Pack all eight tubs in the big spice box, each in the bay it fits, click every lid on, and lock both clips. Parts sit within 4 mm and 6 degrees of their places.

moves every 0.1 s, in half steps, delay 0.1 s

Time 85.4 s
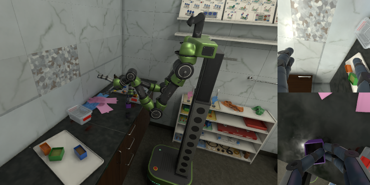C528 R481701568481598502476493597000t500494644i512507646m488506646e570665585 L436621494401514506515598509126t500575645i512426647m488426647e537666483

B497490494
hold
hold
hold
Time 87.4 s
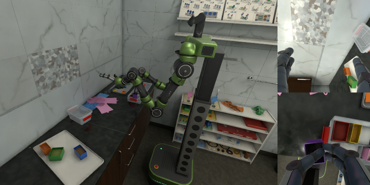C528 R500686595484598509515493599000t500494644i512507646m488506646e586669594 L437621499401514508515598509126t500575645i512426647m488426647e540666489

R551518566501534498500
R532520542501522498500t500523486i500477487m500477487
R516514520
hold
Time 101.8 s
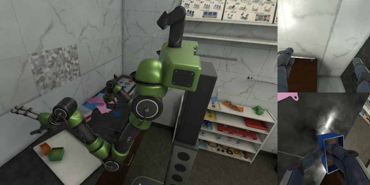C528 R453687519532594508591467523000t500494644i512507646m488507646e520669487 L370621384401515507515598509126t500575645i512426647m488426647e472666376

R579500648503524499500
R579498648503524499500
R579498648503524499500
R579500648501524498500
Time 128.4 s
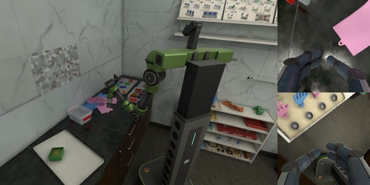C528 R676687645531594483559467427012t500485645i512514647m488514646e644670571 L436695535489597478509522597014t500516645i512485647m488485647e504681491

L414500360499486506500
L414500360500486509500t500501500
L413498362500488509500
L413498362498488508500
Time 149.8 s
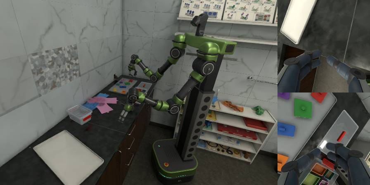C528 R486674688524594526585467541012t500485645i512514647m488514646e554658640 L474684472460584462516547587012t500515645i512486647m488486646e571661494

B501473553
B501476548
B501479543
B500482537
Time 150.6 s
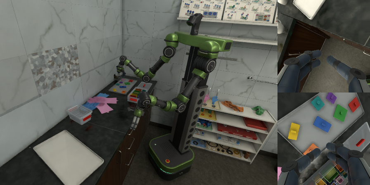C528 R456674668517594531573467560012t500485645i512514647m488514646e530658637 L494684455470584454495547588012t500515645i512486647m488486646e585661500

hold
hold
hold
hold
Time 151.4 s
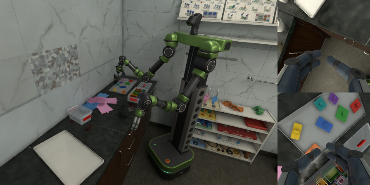C528 R454673668516594531572467561012t500485645i512514647m488514646e529658637 L496684454471584454494547588012t500515645i512486647m488486646e585661501

R494496574490522506500t500499500i500502500
R491514604485532510500m500501500
R490534627484538512500t500498500i500502500m500502500
R489552637483540514500i500501500
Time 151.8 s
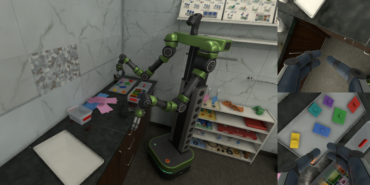C528 R452674681517596522581474552015t500484645i512515647m488515646e527655643 L496684454471584454494547588012t500515645i512486647m488486646e585661501

R490564640484542516500t500498500i500501500
R490568640486542517500i500501500
R489570637488542518500i500502500m500501500
R490564631488540518500i500501500
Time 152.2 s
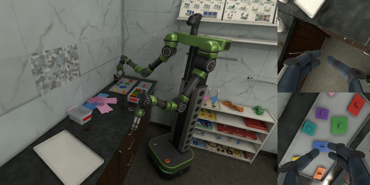C528 R449685705513599509594485532018t500482645i512517647m488517646e527650655 L496684454471584454494547588012t500515645i512486647m488486646e585661501

R493558621490538518500
R496550596494530515500
R498550567498522512500
R499558536
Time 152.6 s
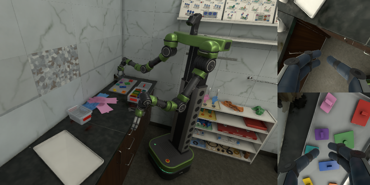C528 R447696724505600500599495512019t500482645i512518647m488517646e526642667 L496684454471584454494547588012t500515645i512486647m488486646e585661501

R500564513
R501560503
R503544499
R503524499
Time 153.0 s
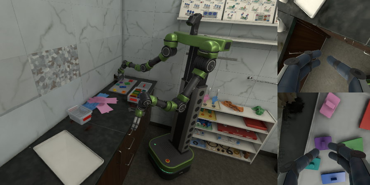C528 R447707727503600500600497508019t500482645i512518647m488517646e525640670 L496684454471584454494547588012t500515645i512486647m488486646e585661501

hold
hold
hold
R504506497
R502516496499502502500
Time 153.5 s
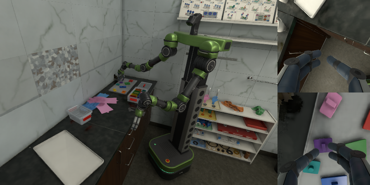C528 R447709728503600501600497508019t500482645i512518647m488517646e525639670 L496684454471584454494547588012t500515645i512486647m488486646e585661501

R501524498
R503522499
R503514499500500500500
hold
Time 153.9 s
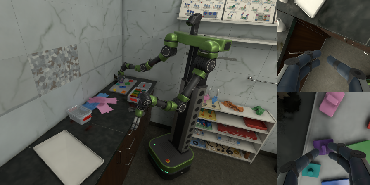C528 R446712727502600500600498508019t500482645i512518647m488517646e525638670 L496684454471584454494547588012t500515645i512486647m488486646e585661501

hold
Rt500503500i500495500m500496500
Rt500504500m500495500
Ri500495500
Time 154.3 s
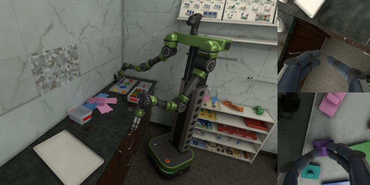C528 R446713727502600500600498508018t500482645i512517647m488517646e524638671 L496684454471584454494547588012t500515645i512486647m488486646e585661501

Rt500504500i500494500m500495500
Rt500504500i500494500m500495500
R503498499t500504500i500494500m500495500
Rt500501500i500498499m500499500
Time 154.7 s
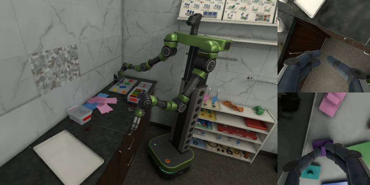C528 R446714727502600500600498508008t500486645i512511647m488512647e524638671 L496684454471584454494547588012t500515645i512486647m488486646e585661501

Rt500504498i500496498m500497498
Rt500508496i500493496m500494497
Rt500511495i500491496m500492496
Rt500510496
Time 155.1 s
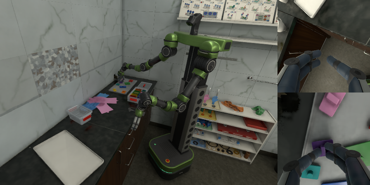C528 R447714727502600500600498508006t500487645i512510647m488511646e524638671 L496684454471584454494547588012t500515645i512486647m488486646e585661501

Rm500492497
hold
hold
R503486499
R504470497
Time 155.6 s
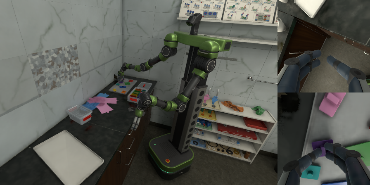C528 R446714727502600500600498508005t500488645i512510647m488510646e524638671 L496684454471584454494547588012t500515645i512486647m488486646e585661501

R505444496500496500500
R507422490500490500500
R513414475500468500500
R523422458500446500500
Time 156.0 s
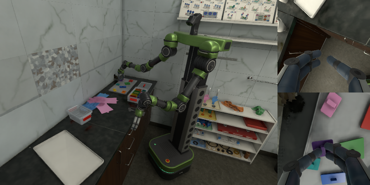C528 R447704727502600500599498511005t500488645i512510647m488510646e526640669 L496684454471584454494547588012t500515645i512486647m488486646e585661501

R531440444500426500500
R533456436498414499500
R535472432498410499500
R534480430498408499500
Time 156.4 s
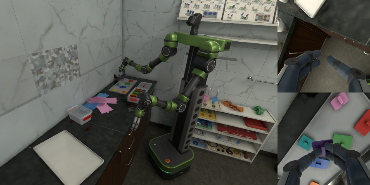C528 R451694717502600502585497552005t500488645i512510647m488510646e528644667 L496684454471584454494547588012t500515645i512486647m488486646e585661501

R534486430502410501500
R529488429506414506500
R522490430518422521500
R514490428530432537500
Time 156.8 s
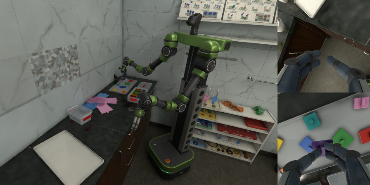C528 R456692706498600505548496588005t500488645i512510647m488510646e530648663 L496684454471584454494547588012t500515645i512486647m488486646e585661501

R512488427540436544500
R513486425545438543500
R519488428549436536500
R522490435553436529500
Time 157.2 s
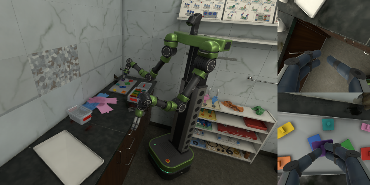C528 R458690694468592522514482597005t500488645i512510647m488510646e541660650 L496684454471584454494547588012t500515645i512486647m488486646e585661501

R524492443556434519500
R528492449560434512500
R529496454560434503500
R530498457561434497500
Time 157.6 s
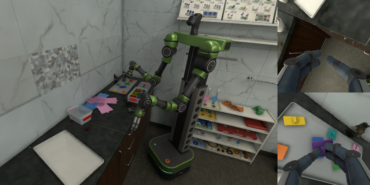C528 R461689684447577534481450584005t500488645i512510647m488510646e553668637 L496684454471584454494547588012t500515645i512486647m488486646e585661501

R532498458559432489500
R532500458559432484500
R530502457554432480500
R529502454552432476500
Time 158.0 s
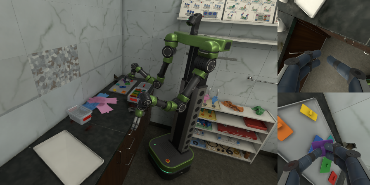C528 R466688677436568536450428548005t500488645i512510647m488510646e562671629 L496684454471584454494547588012t500515645i512486647m488486646e585661501

R527502451549430472500
R526502448548430469500
R523504444546430466500
R521504441542430464500
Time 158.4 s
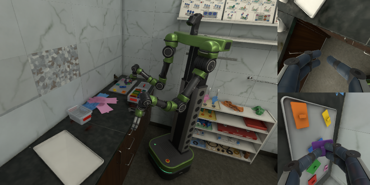C528 R470689669434569529428431500005t500488645i512510647m488510646e568672624 L496684454471584454494547588012t500515645i512486647m488486646e585661501

R519504440540430460500
R520504438538428459500
R524504440535428457500
R529504438533428456500
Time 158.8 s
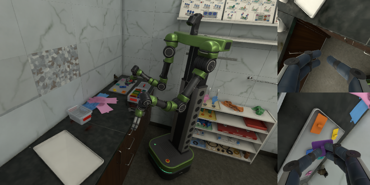C528 R474690658441578520424455453005t500488645i512510647m488510646e571672622 L496684454471584454494547588012t500515645i512486647m488486646e585661501

R533502439529428454500
R538502434526428453500
R543500433521428452500
R550502429517426452500
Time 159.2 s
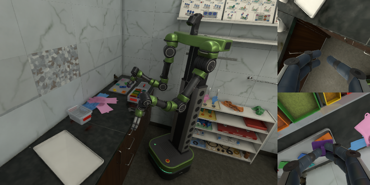C528 R480691647457590512445484418005t500488645i512510647m488510646e573672621 L496684454471584454494547588012t500515645i512486647m488486646e585661501

R555500428512424452500
R557500424507422454500
R555500423501422457500
R552500421495420459500
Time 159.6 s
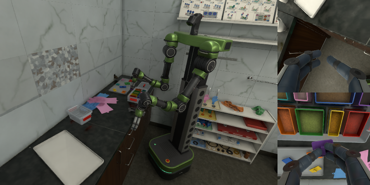C528 R489691634480598505485502401005t500488645i512510647m488510646e576673620 L496684454471584454494547588012t500515645i512486647m488486646e585661501

R547500423496418466500
R541500424497414476500
R539502428498412487500
R537504431498410495500
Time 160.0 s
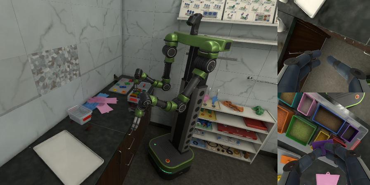C528 R497692620499600498534499406005t500488645i512510647m488510646e580673621 L496684454471584454494547588012t500515645i512486647m488486646e585661501

R534504434498410499500
R533506436498412499500
R529508443498422499500
R525510450497434501500
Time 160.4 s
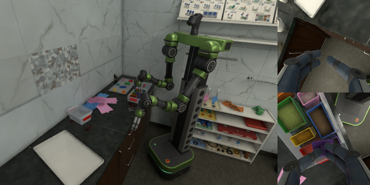C528 R503693609502600499577497437005t500488645i512510647m488510646e589672624 L496684454471584454494547588012t500515645i512486647m488486646e585661501

R517512464497452501500
R512512477499468502500
R508510489
hold
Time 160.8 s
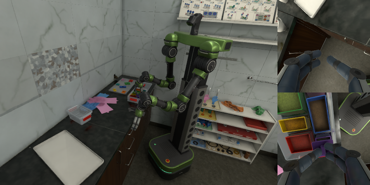C528 R506695603502600499592498461005t500488645i512510647m488510646e595671628 L496684454471584454494547588012t500515645i512486647m488486646e585661501

hold
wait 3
R501500503
R500500504
hold
